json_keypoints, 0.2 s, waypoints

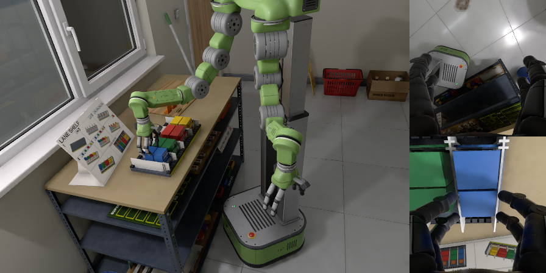R 582 -60 117, 1 1 -100, 64 77 1, 59, tips 18 -37 146, 18 37 146, -18 37 146, -18 -38 146. L 213 528 143, 0 0 -100, 97 26 0, 126, tips 18 74 147, 18 -74 147, -18 -74 147, -18 74 147. Base. Camera 667 1171 957, -24 -79 -56, -93 35 -10
{"right": {"points": [580.7, -61.0, 237.3, 557.0, -90.2, 116.8, 607.0, -29.5, 117.9], "thumb": [18.4, -37.4, 146.0], "index": [18.4, 37.3, 146.3], "middle": [-18.4, 37.1, 146.2], "ring": [-18.4, -37.8, 146.4]}, "left": {"points": [212.4, 528.5, 263.0, 283.1, 547.5, 143.1, 142.1, 509.4, 142.8], "thumb": [18.4, 74.0, 146.6], "index": [18.4, -74.1, 146.5], "middle": [-18.4, -74.1, 146.5], "ring": [-18.4, 74.1, 146.5]}, "base": [0.0, 0.0, 0.000]}

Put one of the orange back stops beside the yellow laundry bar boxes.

{"right": {"points": [576.7, -69.5, 279.6, 559.7, -91.7, 159.2, 596.0, -45.2, 160.0], "thumb": [18.3, -26.4, 146.0], "index": [18.4, 25.3, 146.2], "middle": [-18.4, 25.1, 146.2], "ring": [-18.4, -25.8, 146.4]}, "left": {"points": [212.1, 528.4, 263.0, 283.0, 547.5, 143.2, 142.0, 509.4, 142.8]}}
